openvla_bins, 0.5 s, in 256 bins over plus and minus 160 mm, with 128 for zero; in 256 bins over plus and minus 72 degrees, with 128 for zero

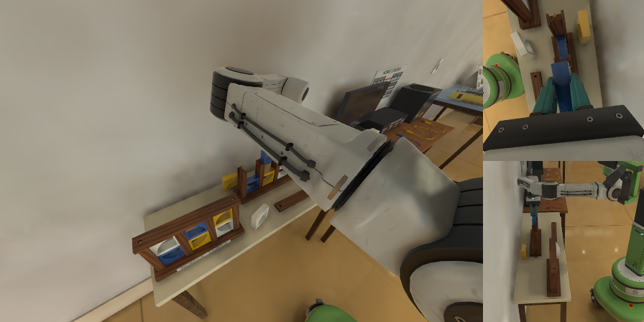R 120 -61 667, -32 83 45, -51 -56 66, 26. Base. Head -60 41. Camera 643, 0 -75 -66

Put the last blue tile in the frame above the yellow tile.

128 162 158 128 128 128 4 128 128 128 128 128
